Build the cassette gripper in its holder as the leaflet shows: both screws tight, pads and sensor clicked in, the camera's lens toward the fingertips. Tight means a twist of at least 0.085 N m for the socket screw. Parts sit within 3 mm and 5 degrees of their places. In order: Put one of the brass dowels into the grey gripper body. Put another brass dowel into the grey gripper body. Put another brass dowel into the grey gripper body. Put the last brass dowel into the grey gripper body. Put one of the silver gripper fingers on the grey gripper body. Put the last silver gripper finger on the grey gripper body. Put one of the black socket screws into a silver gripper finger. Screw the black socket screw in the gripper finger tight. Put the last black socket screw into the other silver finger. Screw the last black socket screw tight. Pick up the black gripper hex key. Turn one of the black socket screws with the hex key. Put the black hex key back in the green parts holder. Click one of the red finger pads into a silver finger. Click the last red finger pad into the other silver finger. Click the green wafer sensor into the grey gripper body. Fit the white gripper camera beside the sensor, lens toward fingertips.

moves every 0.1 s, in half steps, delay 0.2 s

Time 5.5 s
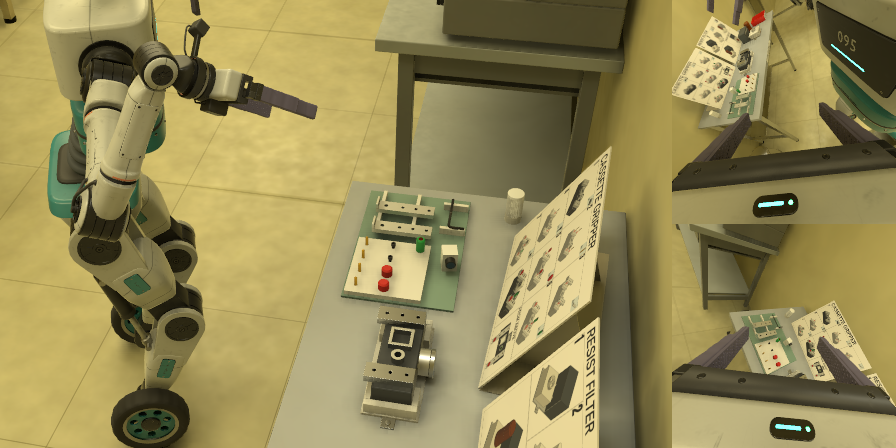C540 R476719586575556535562458434128e393749552 L433732711516563424405532507128e408749806

hold
B500500498
B500500492
B500500484
B500500476
R499500498 B500500469
B500500462
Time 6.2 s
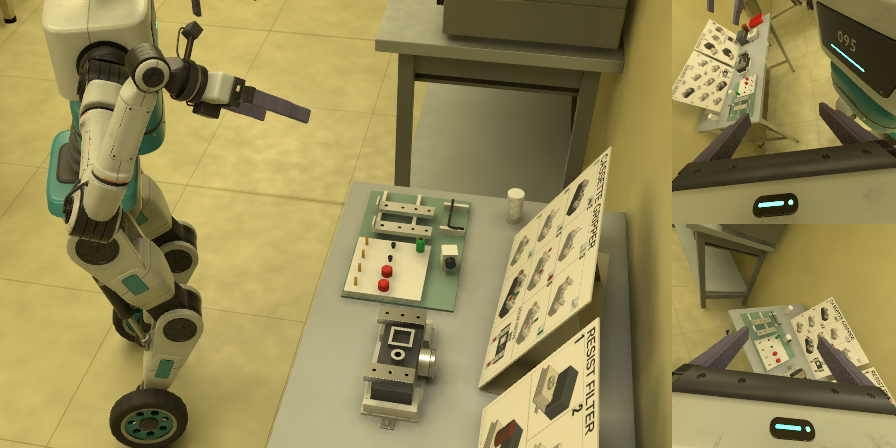C540 R471720581576557531559458431128e387749551 L434732708512563423406532511128e413749804

R499500498 B500500455
B500500449
L499500498 B500500443
B500500437
R497500499 B500500433
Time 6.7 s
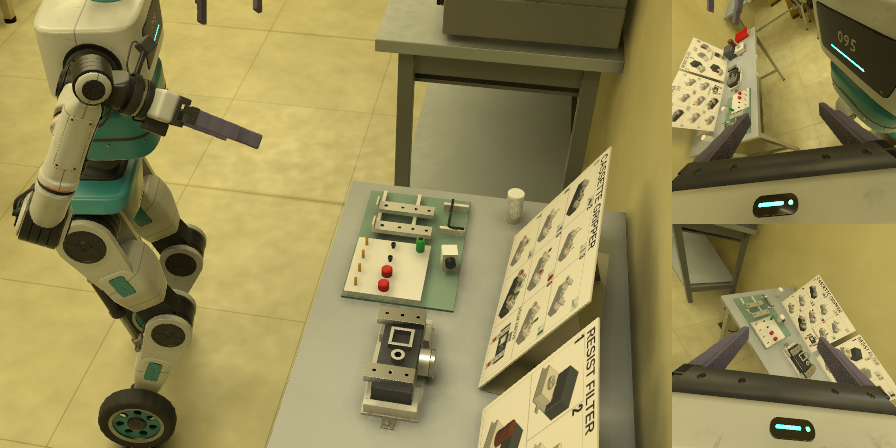C540 R450720563581556517545458421128e362749548 L437732694498563422409531528128e434749792

B500500429
B500500425
B500500423
B500500421
B500500419
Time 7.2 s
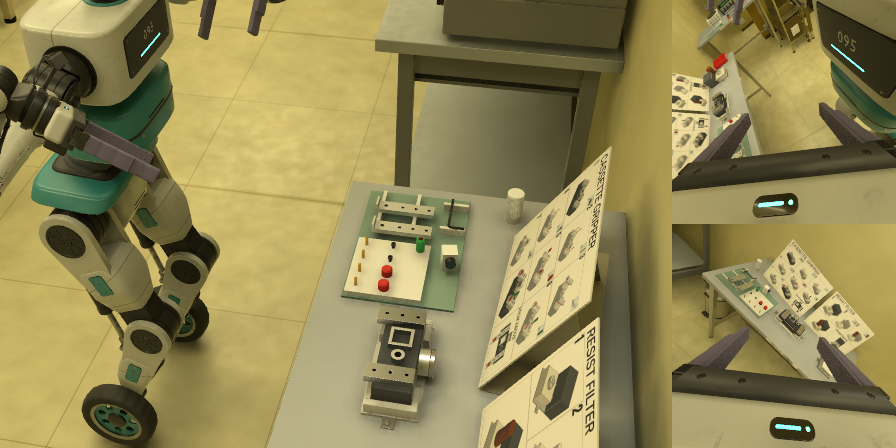C540 R412720543582556494522458412128e325749553 L437732672476563426421531552128e461749767

B500500419
L499500498 B500500420
B500500421
B500500422
B500500425
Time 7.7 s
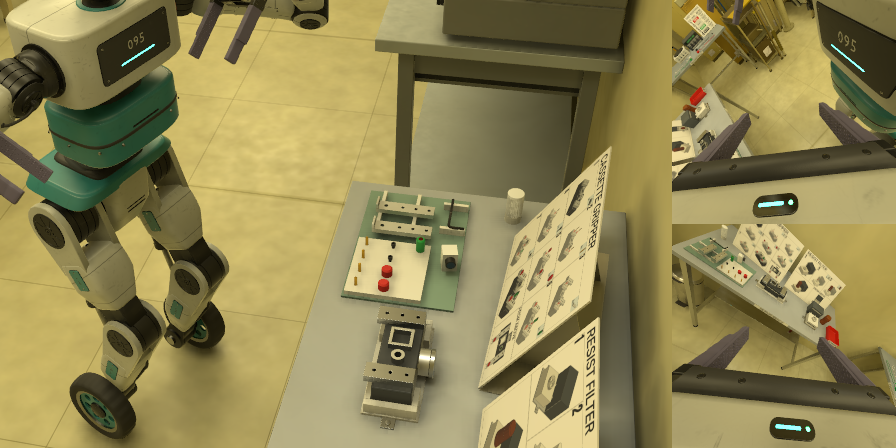C540 R366719534576556469493458409128e286749571 L430732649455563437441531574128e482749732

B500500428
B500500432
B500500437
L503500501 B500500442
R502500499 B500500448
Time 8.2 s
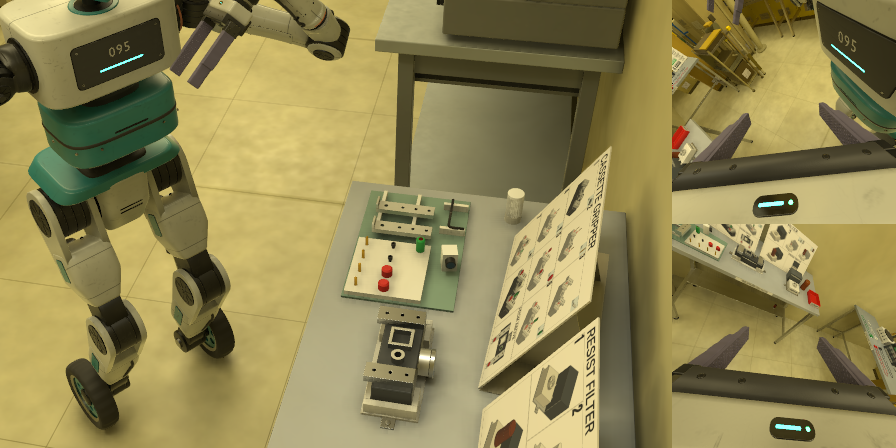C540 R325719538565556449469458415128e258749596 L418732632439563452463531587128e491749697

B500500454
B500500461
B500500468
R502500499 B500500476
B500500483
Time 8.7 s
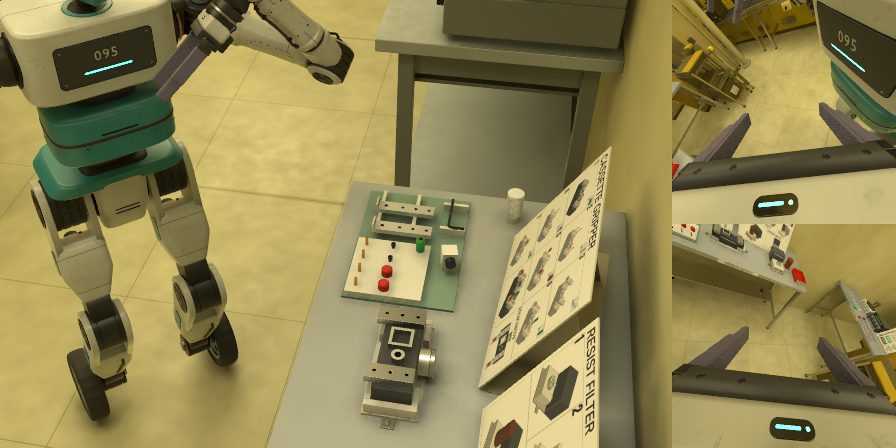C540 R301719546555556439455458421128e245749614 L408732623432563463478532592128e491749676

R504500498 L501500502 B500500491
B503500497
B511500500
B524500500
B537500499
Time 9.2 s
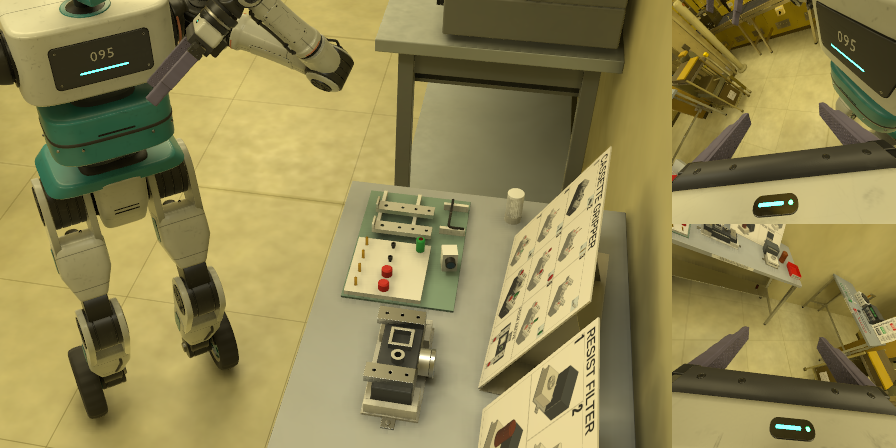C540 R298719547553556437452458423128e243749616 L407732621431563465481532593128e492749670

B547500499
B555500499
B560500499
B561500499
B559500499
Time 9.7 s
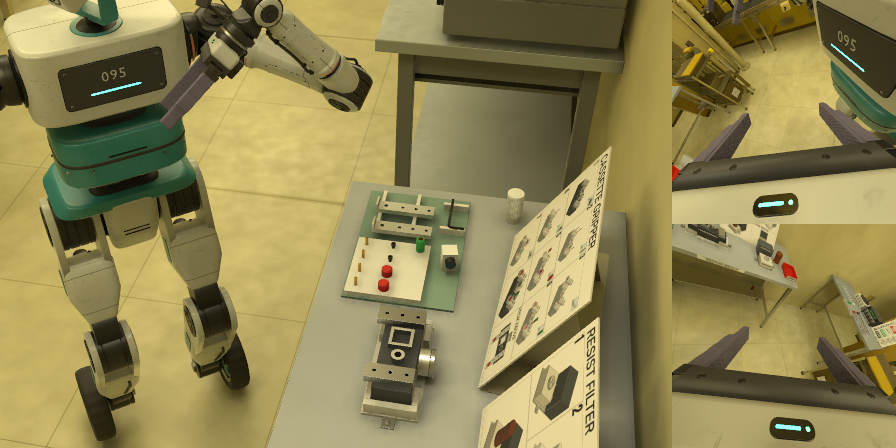C540 R309719522553556437452458423128e255749593 L419732596431563465482532593128e504749645

R499500503 B554500499
B547500499
B538500499
B526500500
B513500500
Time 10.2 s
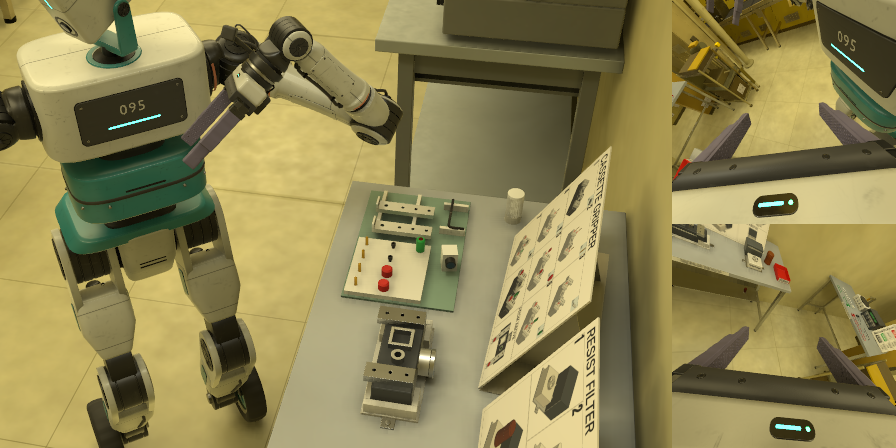C540 R322720497553557437452459423128e267749568 L431732570431563465482531593128e516749619

B502500502
B498500508
B499500517
B501500526
R504500498 B501500534
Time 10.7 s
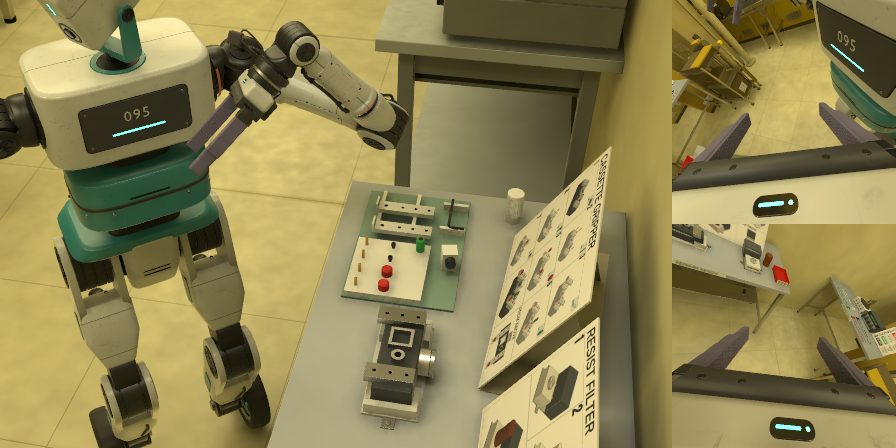C540 R326719493555556438454458422128e270749562 L434732569432563463480532593128e518749620

R502500499 B501500541
B500500548
R502500499 L503500501 B500500555
B500500561
B500500566
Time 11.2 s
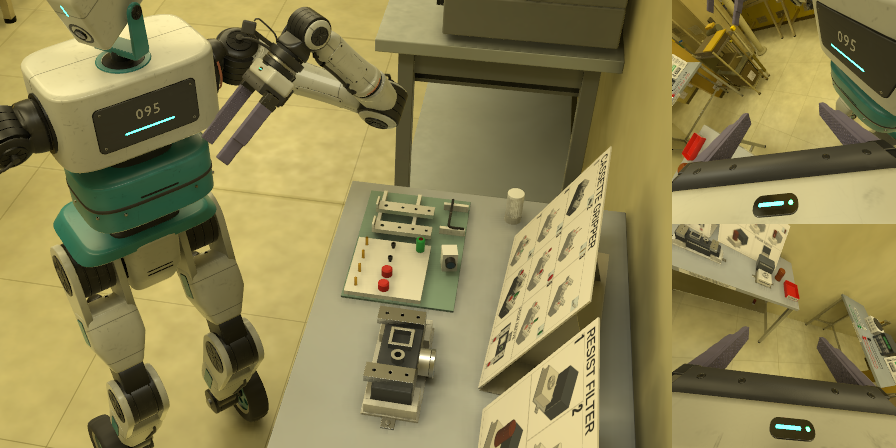C540 R351720484564557448468459415128e284749543 L444732578439563452464532588128e518749642

B500500570
B500500574
B500500577
R503500501 B500500579
B500500580
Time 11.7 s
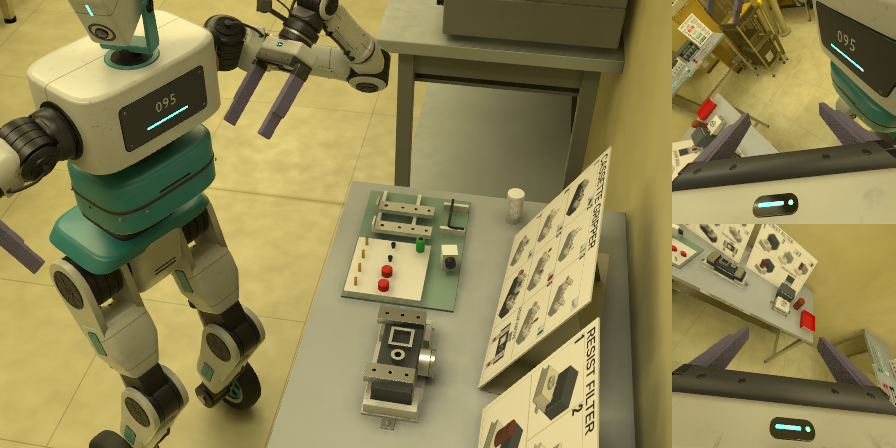C540 R392720479576557468493459409128e312748518 L456732595454563437441532575128e509749678

R500500500 B500500580
B500500579
B500500577
B500500574
B500500571
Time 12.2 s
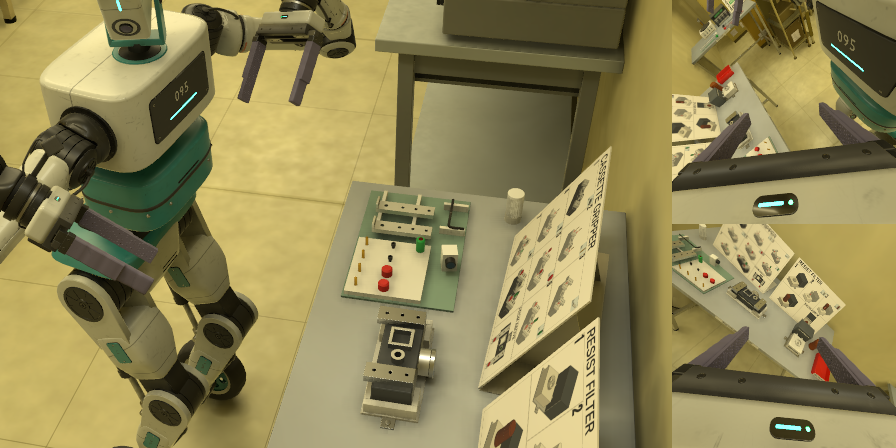C540 R438720488582557492521459411128e350748500 L464732618476563426421532553128e489749712

B500500567
B500500562
B500500556
R497500499 B500500550
B500500543
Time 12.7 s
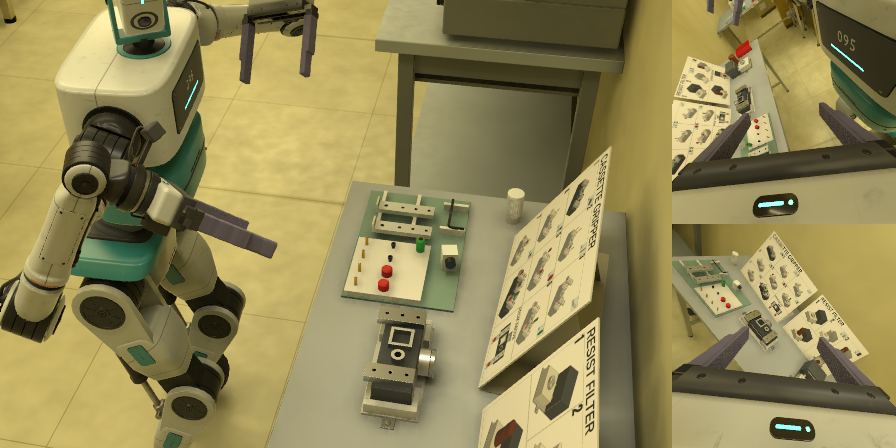C540 R472720505581557513542459419128e383748494 L464732637495563423411532532128e465749735

B500500535
R499500498 L499500498 B500500527
B500500520
B500500511
R499500498 L502500499
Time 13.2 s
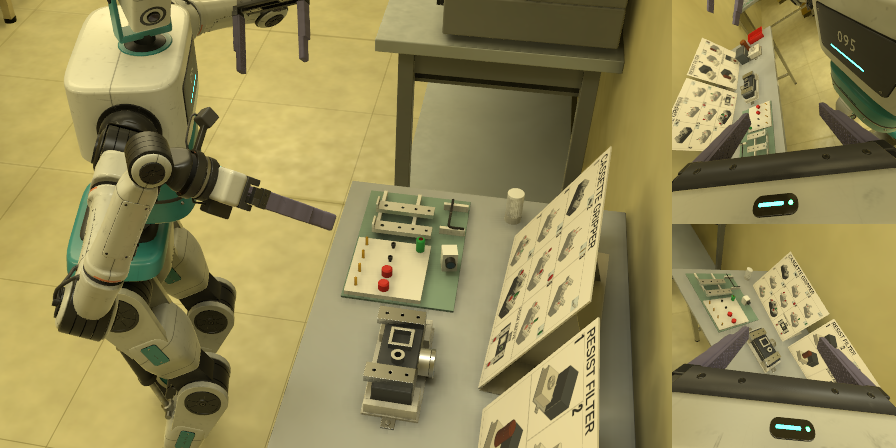C540 R487720517579557523552458425128e401749495 L463732647505563423407532520128e451749744

hold
hold
hold
hold
R500508500e500508500 L500508500e500508500
R500522500e500522500 L500522500e500522500
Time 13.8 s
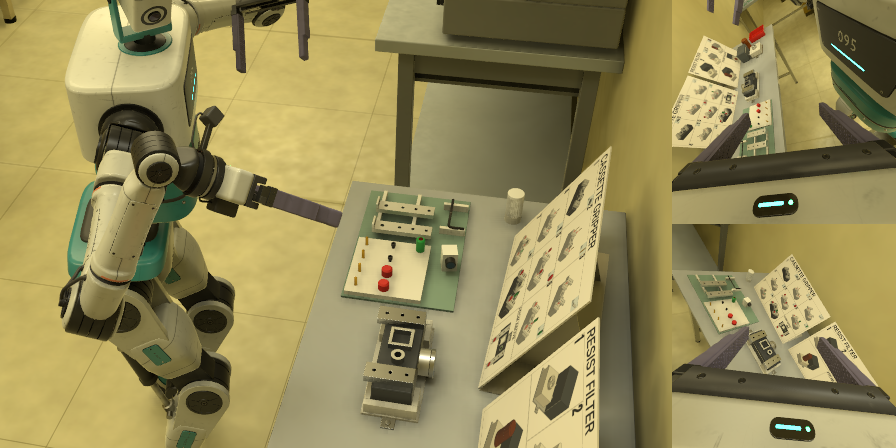C540 R488720517579556524552458426128e401749495 L463732647505563423407532520128e451749744

R500538500e500536500 L500538500e498536501
R500548500e498546501 L500548500e496546502
R500550500e496550502 L500550500e496550502
R500546500e498544501 L500544500e498544501
R500538500e502538499 L500538500e502538499
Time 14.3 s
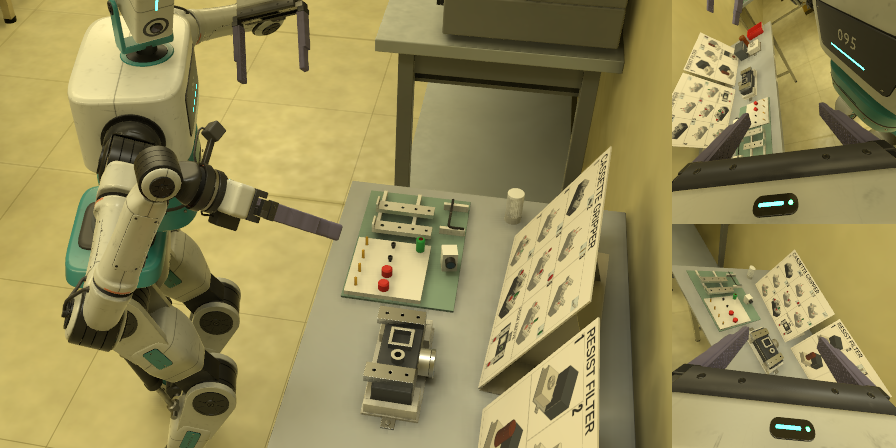C540 R488729517579556524552458425128e401759495 L463741647505563423407532520128e450759744

R500524500e505526497 L500526500e507528496
hold
hold
L500500500
hold
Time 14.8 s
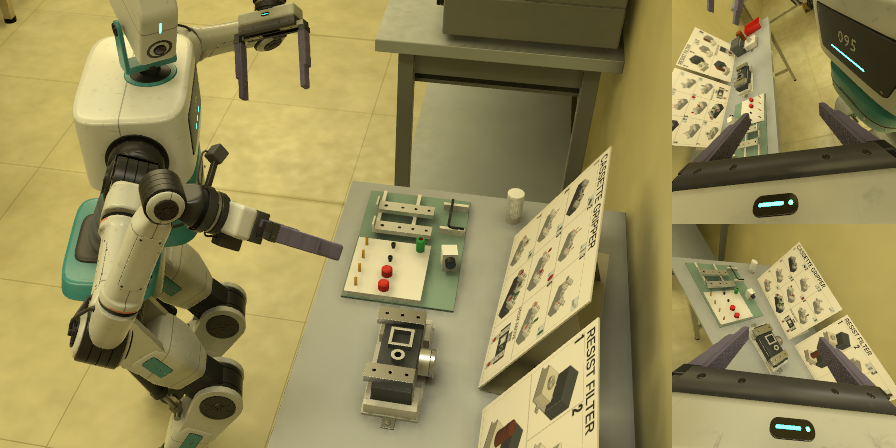C540 R488736517579556524552458426128e401765495 L463748647505563423407532520128e451765744

hold
R502516517503498496460
R506530533509498491460
R509536543517496485460
R510540549523494479500
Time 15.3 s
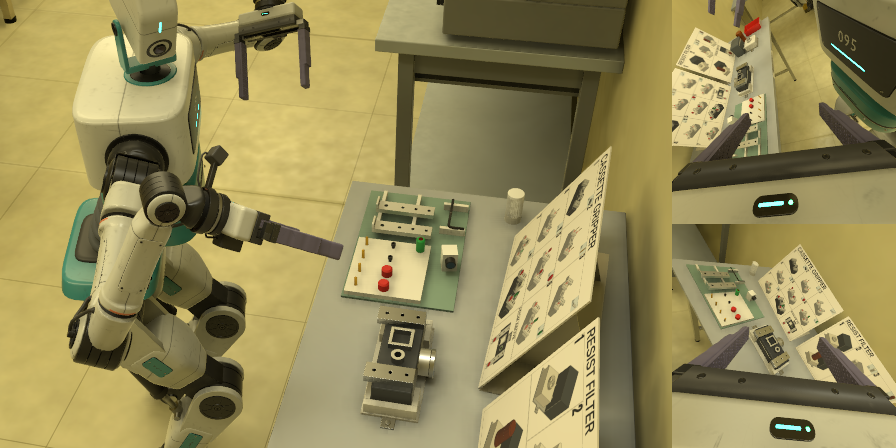C540 R488739521581553526551459425128e400770496 L463748647505563423407532520128e451765744

R509542552526494476460
R509544552527496475460
R510548554528498476460
R513552556527502479460
R530562545526510484472
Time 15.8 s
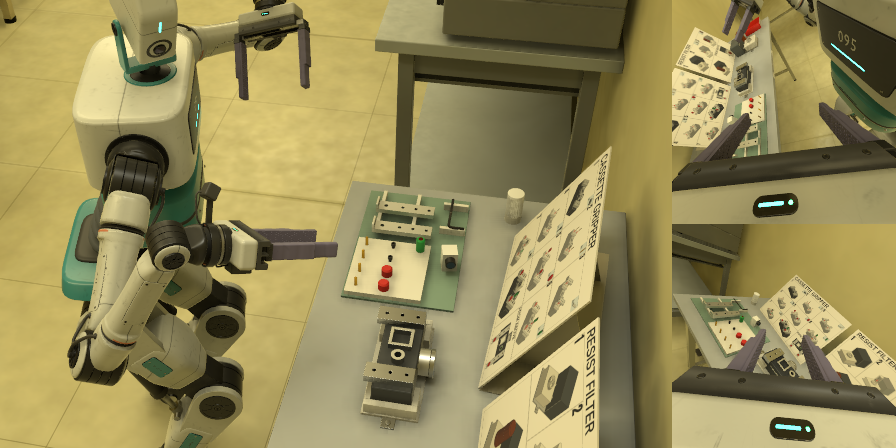C540 R491751535589526539546467417048e391797512 L463748647505563423407532520128e451765744

R549570529522518495500
R565568516516522510500 L500500500
R574562513509522522500
R575554522504520529500
R566548536501520533500e588474452
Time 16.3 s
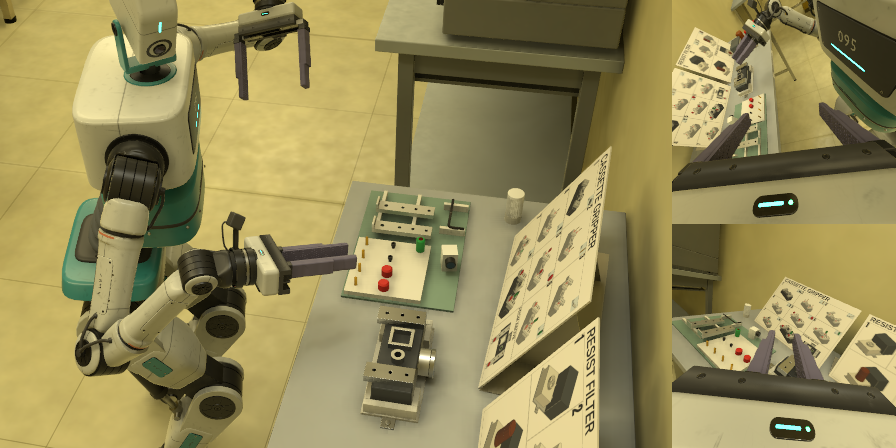C540 R506769544594520528531483407020e390809526 L463748647505563423407532520128e451765744

R550540549500518534500
R535536559500516534500
R517534563500516536500
R499534564499514537500
R480532558499512537500
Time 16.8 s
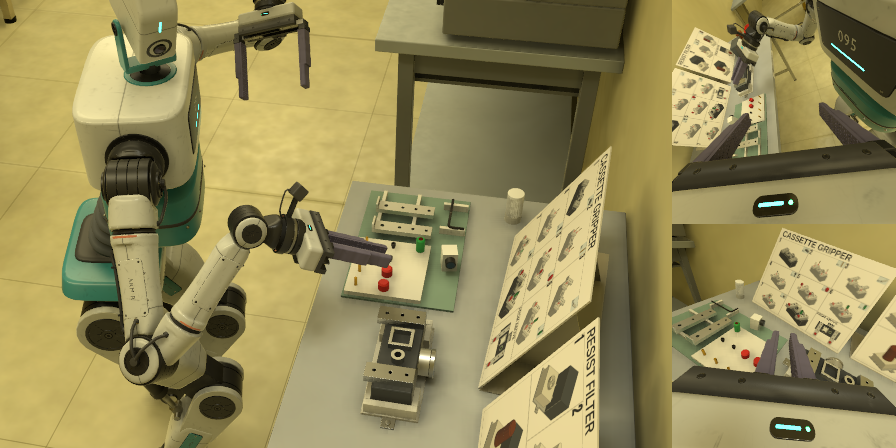C540 R518780559587548514520492402020e418800515 L463748647505563423407532520128e451765744

R464532552500510536500e590458510
R452534547501508538500e572450501
R446536539501508538500e562452502
R450542535500508536500e549464504
R461546529500506531500e536470504
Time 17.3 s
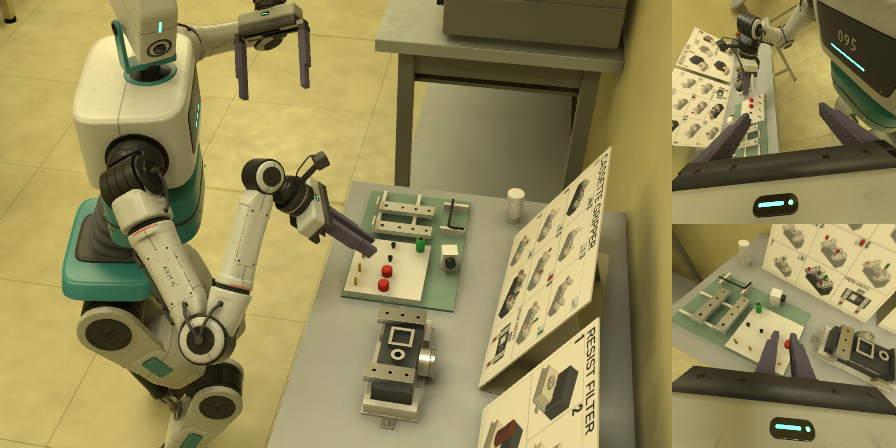C540 R508789573566575506511498401020e442788517 L463748647505563423407532520128e451765744

R482542523502502521500e515480499
R503536514501500511500e501486493
R509526509e496488488
R507516505e496490488
R504508503e496490488
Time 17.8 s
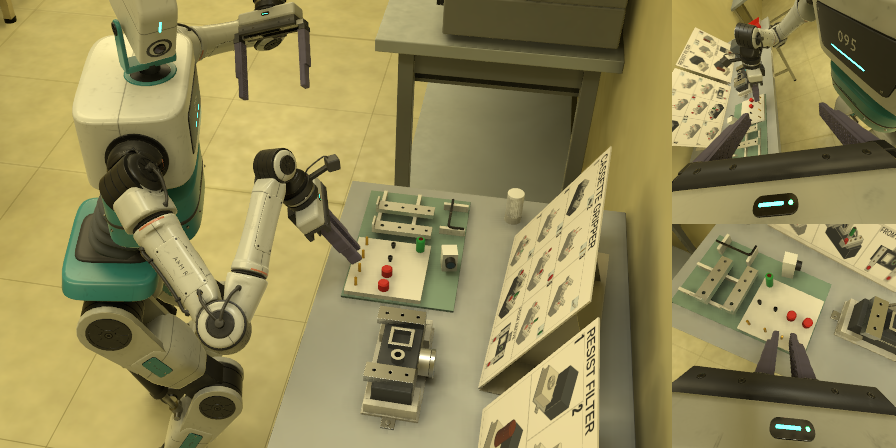C540 R504799578553584504508499400020e446782516 L463748647505563423407532520128e451765744

R503504501e496486488
hold
hold
hold
hold
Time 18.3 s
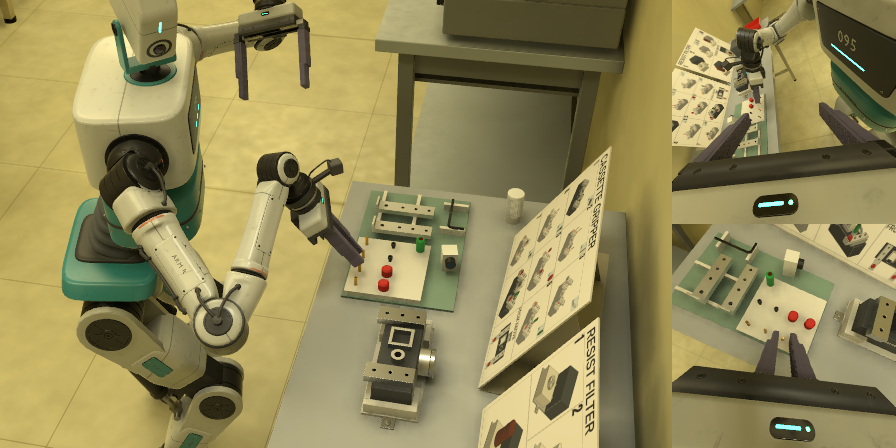C540 R505800579553584504508500400020e446780514 L463748647505563423407532520128e451765744

hold
R500506500
R501510502e496492493
R505516502e494490489
R507518501e494490489
R507518501e495498494
R507514501
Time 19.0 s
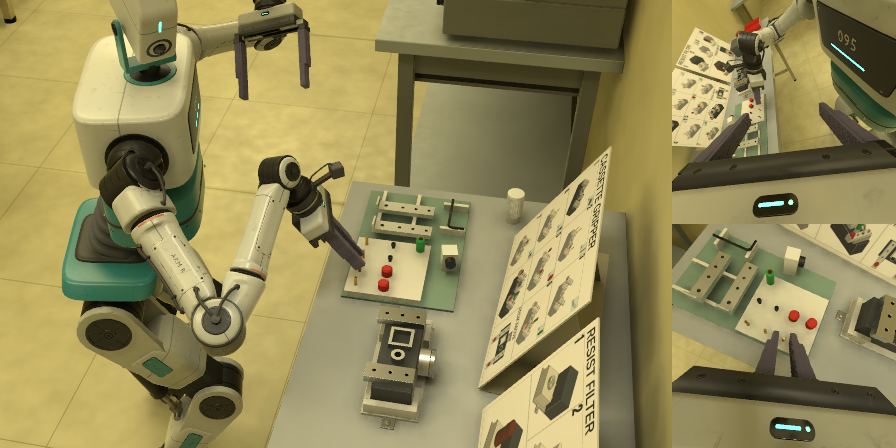C540 R506804579553584504508499400020e445778513 L463748647505563423407532520128e451765744

R504510500503500501500
hold
R500500500500500500500
hold
R501500502500500500480
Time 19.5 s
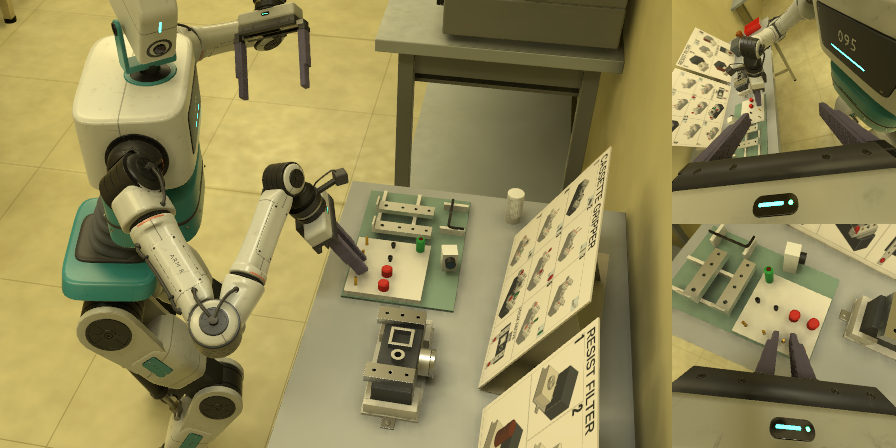C540 R507806579553585505508500400020e444779512 L463748647505563423407532520128e451765744

hold
hold
hold
hold
hold
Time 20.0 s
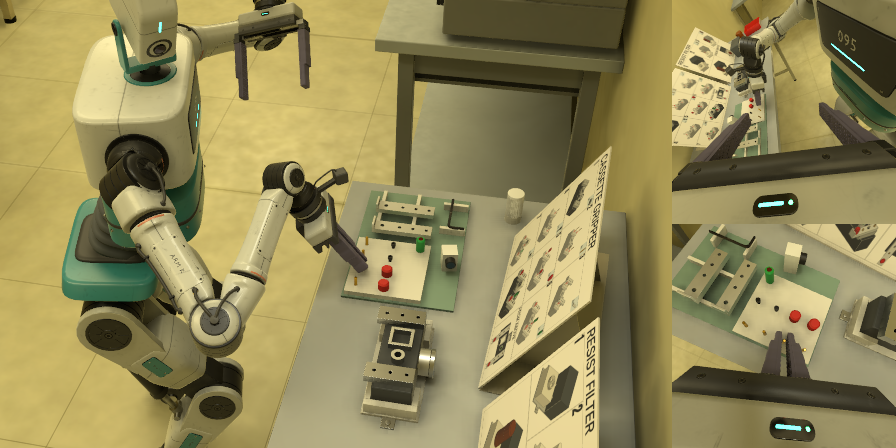C540 R507806579553585505508500400005e444779512 L463748647505563423407532520128e451765744

R500492500
R500480500
R502464490500502500500
R507448474500506500500
R512444449500510500500
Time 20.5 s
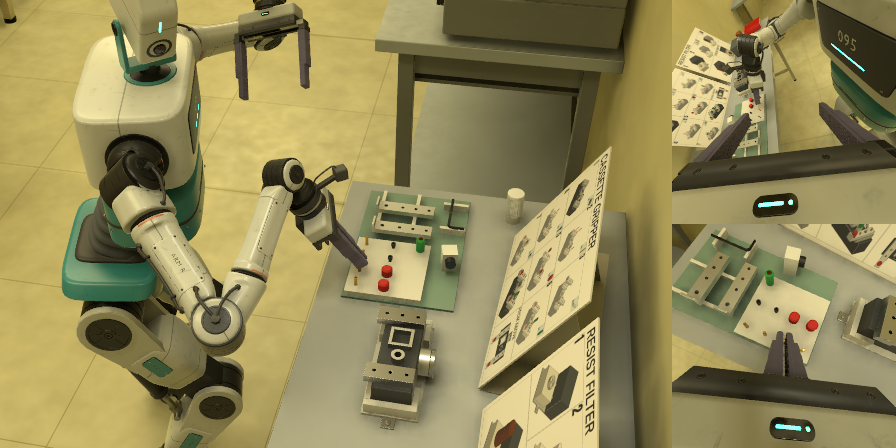C540 R507801578553584505508500400005e446777513 L463748647505563423407532520128e451765744

R518450421500516500500
R523458405500518500500
R525468397498520501500
R525476395498520501500
R525480395499520498500
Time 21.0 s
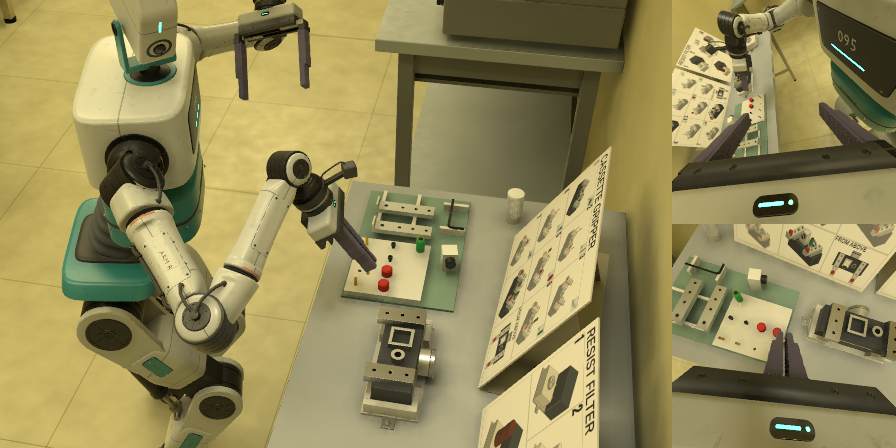C540 R512789556553585497493500400005e439768505 L463748647505563423407532520128e451765744

R526482394499520498500
R526486394500520500500
R525492392499520498500
R525494392497520499500
R525498395497518499500
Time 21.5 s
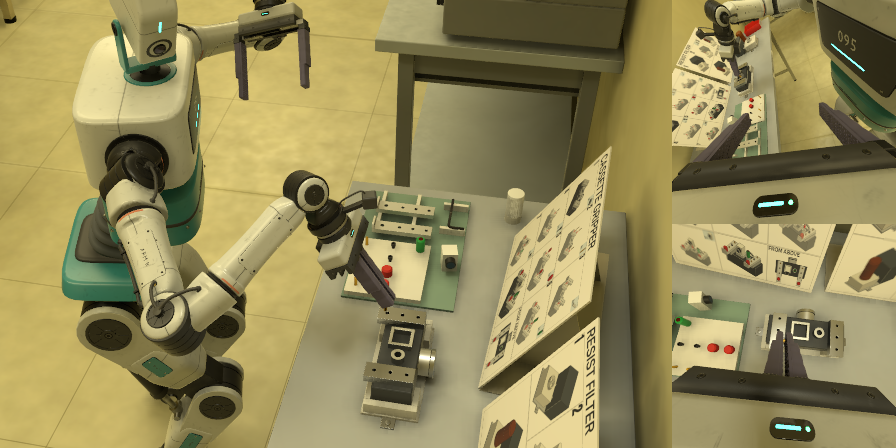C540 R519785527551585487475501403005e428760498 L463748647505563423407532520128e451765744

R525504399499516498500
R519508416499512498500
R514510441
R508512464498502501500
R505512479
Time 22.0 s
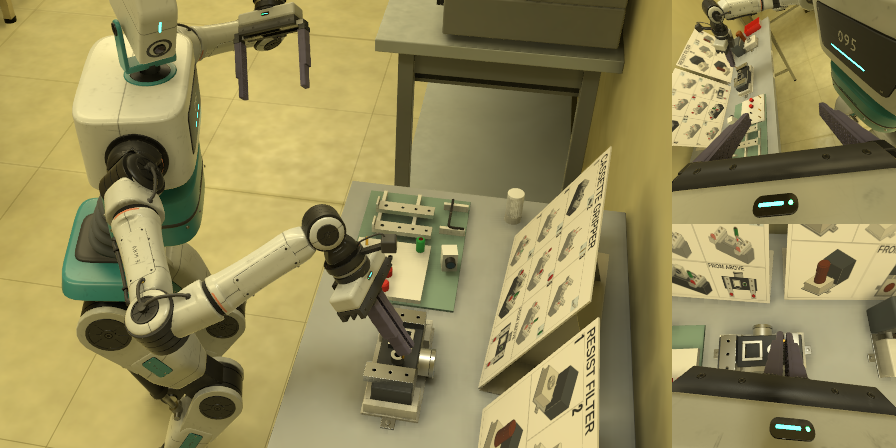C540 R525786502550585481463501407005e425758496 L463748647505563423407532520128e451765744

R503510492
R501506497
R500504500
hold
hold
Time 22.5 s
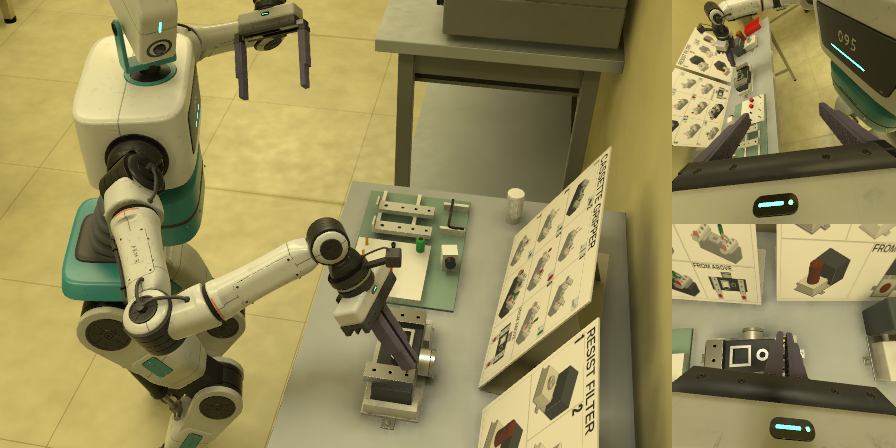C540 R525788499549585480463500407005e424758496 L463748647505563423407532520128e451765744

R500500500
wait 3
R500502500
R501504502499502498500
R500508500
R500510500
R500510500
R500512500
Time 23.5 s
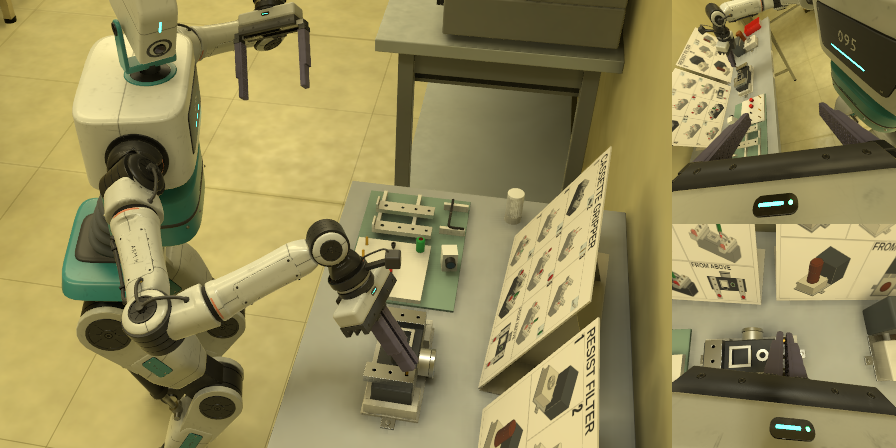C540 R526789499550584479462500408005e423758496 L463748647505563423407532520128e451765744

R500512500
R500510500
R500510500
hold
R500502500
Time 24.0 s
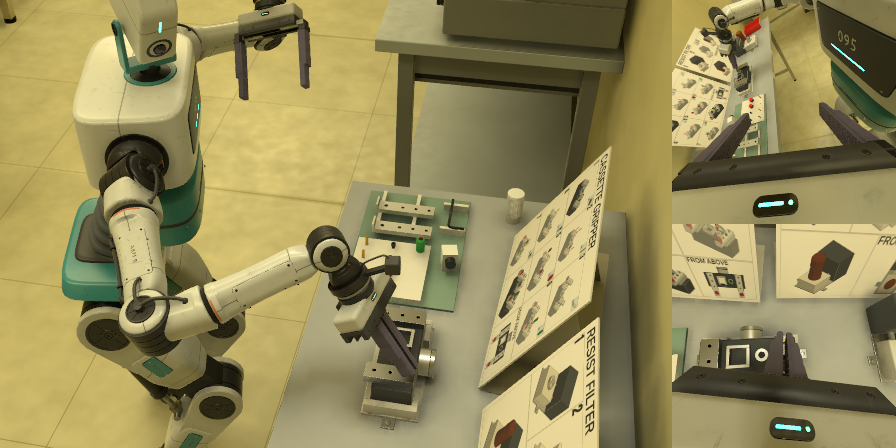C540 R526793500550584479462500408005e422758496 L463748647505563423407532520128e451765744

hold
hold
R500502500500500500515
hold
hold
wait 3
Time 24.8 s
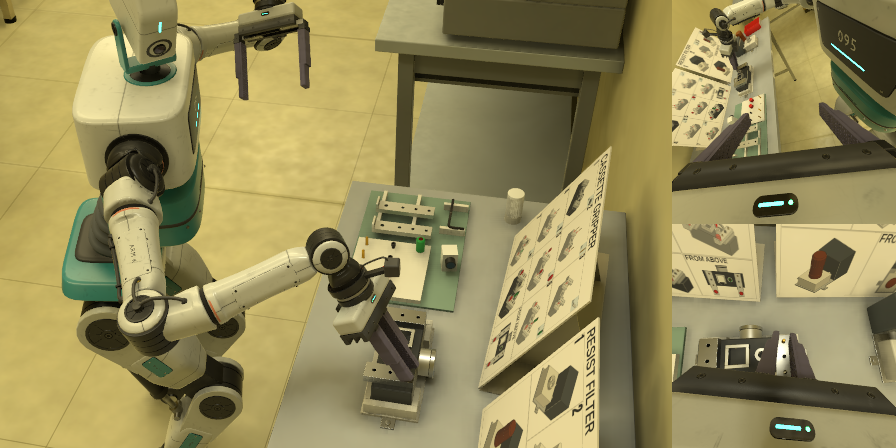C540 R526793500550584479462500408020e422757496 L463748647505563423407532520128e451765744

R498492501
R491478505
R481468521500496500500
R470472551501490502500
R463484577501486502500
R462494592500484500500
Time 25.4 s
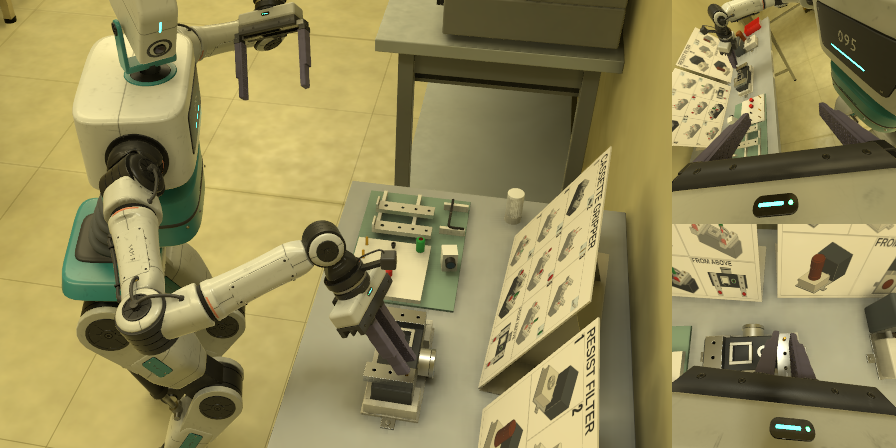C540 R523788503550584480464500407020e420755495 L463748647505563423407532520128e451765744

R461500599500482500500
R463506602501482502500
R465510602501482502500
R466512603503482501500
R466514603503482501500
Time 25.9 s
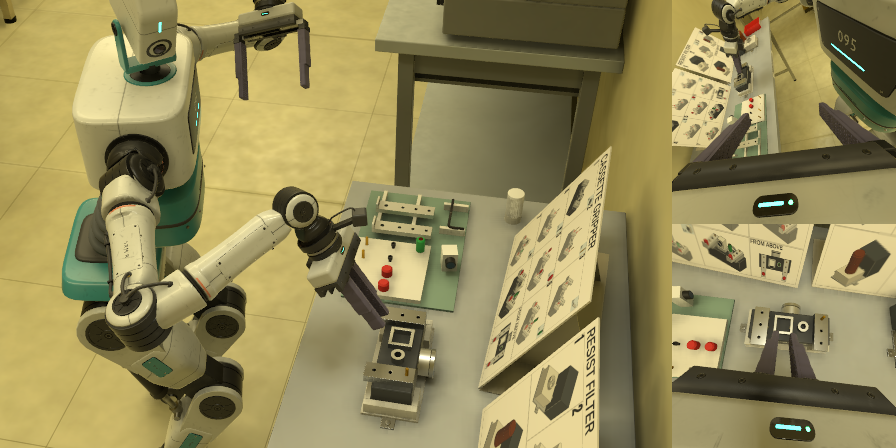C540 R512788530552584488479499402020e420755495 L463748647505563423407532520128e451765744

R469518601501484502500
R472522598501486502500
R476526593501486502500
R481530582501488502500
R491528556
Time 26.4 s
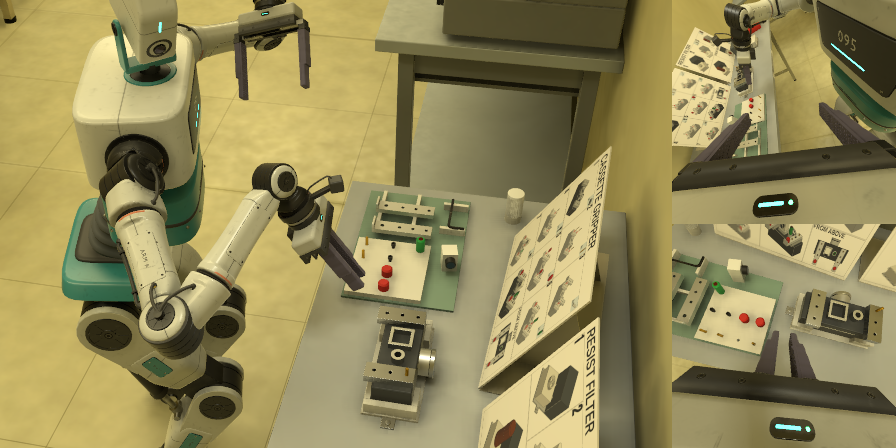C540 R504792557553585497494500400020e434767502 L463748647505563423407532520128e451765744

R499524532500498500500
R501518515
R501514506
R502508504
R503504501
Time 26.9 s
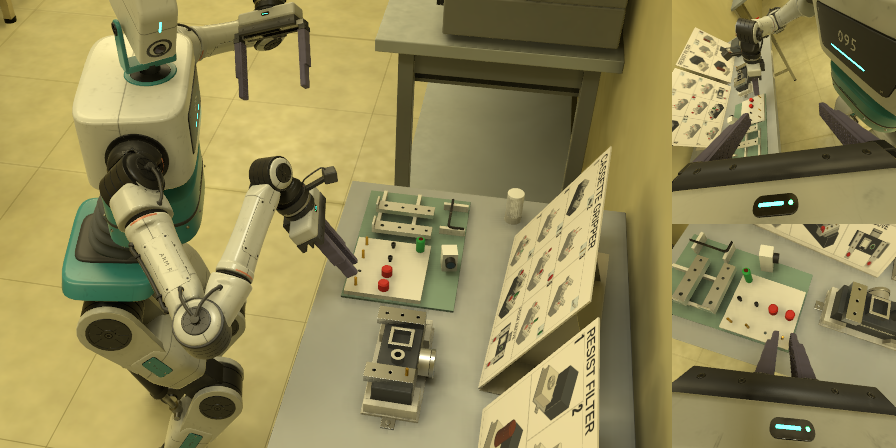C540 R502799569553585499498500400020e439773507 L463748647505563423407532520128e451765744

hold
hold
hold
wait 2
R504514500
R509526500
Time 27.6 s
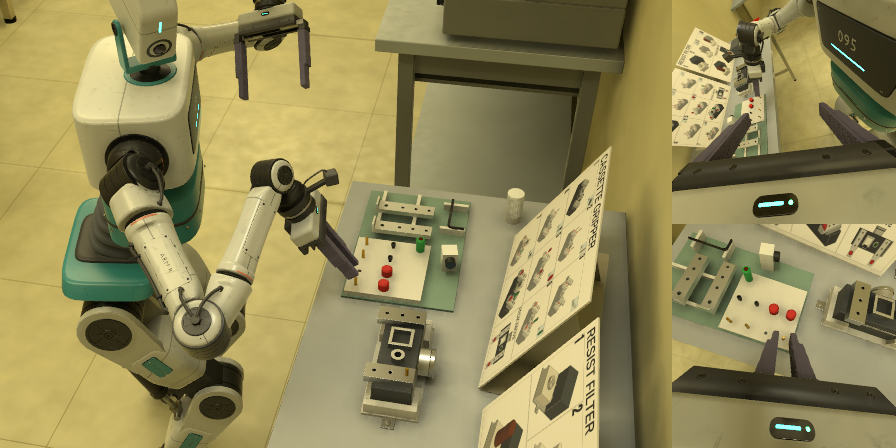C540 R502800569553585499498500400020e439773507 L463748647505563423407532520128e451765744

R511526499
R511522499
R504514500
R503506501
hold
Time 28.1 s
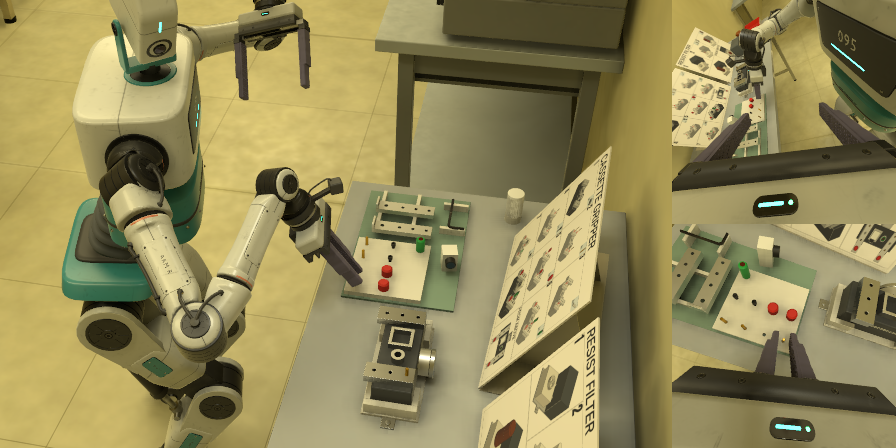C540 R505806569553585499498500400020e438775507 L463748647505563423407532520128e451765744

hold
R500500500500500500480
hold
hold
hold
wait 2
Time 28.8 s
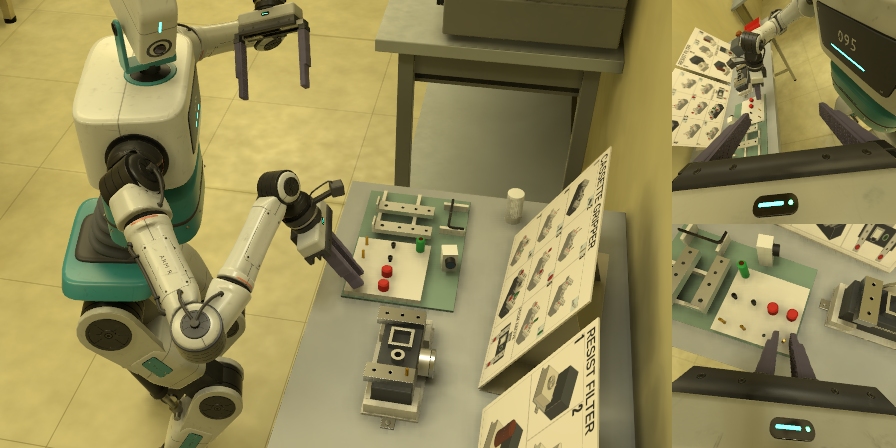C540 R505806569553585499499500400006e438775507 L463748647505563423407532520128e451765744

R500498500
R500486500
R499472498
R501456484500502500500
R504448464500508500500
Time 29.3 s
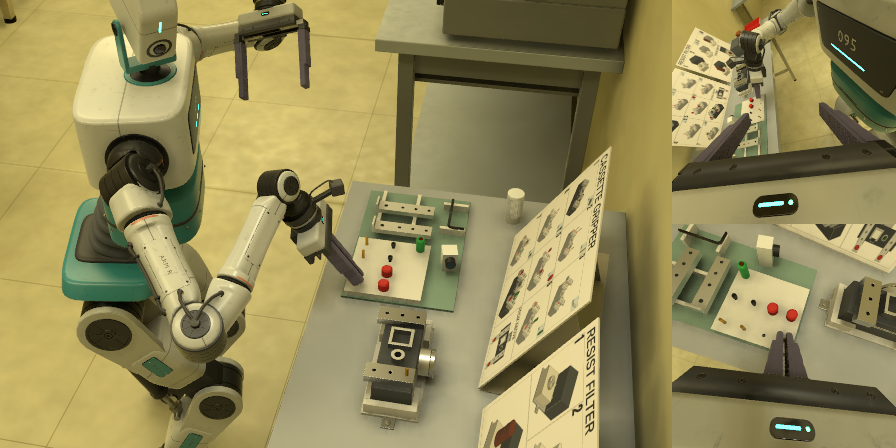C540 R505804569553585499499500400005e439775507 L463748647505563423407532520128e451765744

R507450435500514500500
R510456411500518500500
R511464400500520500500
R512472397500520500500
R512478397498520501500
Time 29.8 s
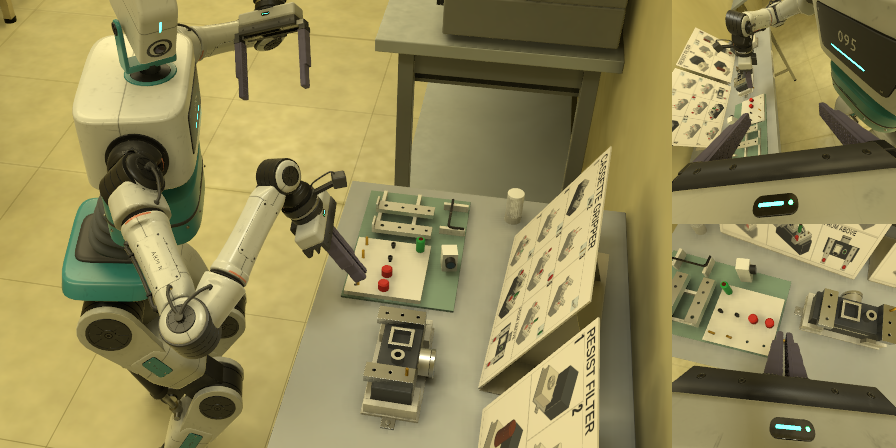C540 R507791553553585493487500401005e431764500 L463748647505563423407532520128e451765744

R511482395498520501500
R512488392499520498500
R513492394499520498500
R511494400500518500500
R509498408500514500500
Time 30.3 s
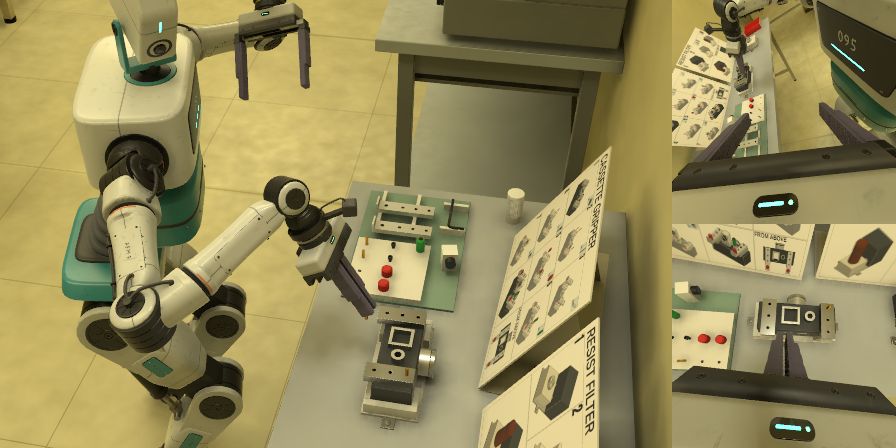C540 R510786523550585483468500405005e415750494 L463748647505563423407532520128e451765744

R506504429499510498500
R506506454499506498500
R502508474
R502508486
R501506493
